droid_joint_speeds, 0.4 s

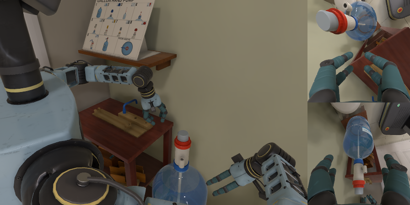R joints 71 40 -86 73 110 -63 -159, 545 -129 894, -2 54 -84, -100 -3 0, 112, tips 19 -66 131, 19 66 131, -19 66 131, -19 -66 131. L joints 71 60 -74 118 68 -84 33, 483 219 982, 29 -1 -96, -88 40 -27, 25, tips 19 21 131, 19 -21 131, -19 -21 131, -19 21 131. Torso joints 736. Base. Camera 79 -408 1453, 47 75 -46, 85 -53 -1

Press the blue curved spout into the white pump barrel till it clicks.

[0.00, 0.00, 0.00, 0.00, 0.00, 0.00, 0.00, 0.00, 0.000, 0.000, 0.000, 0.000, 0.000, 0.000, 0.000, 0.000, 0.000, 0.000, 0.000, 0.000, -0.10, 0.23, -0.06, 0.12, -0.45, -0.06, 1.17, 0.78, 0.000, 0.000, 0.000, 0.000, 0.000, 0.000, 0.000, 0.000, 0.000, 0.000, 0.000, 0.000, 0.000, 0.000, 0.000, 0.000]
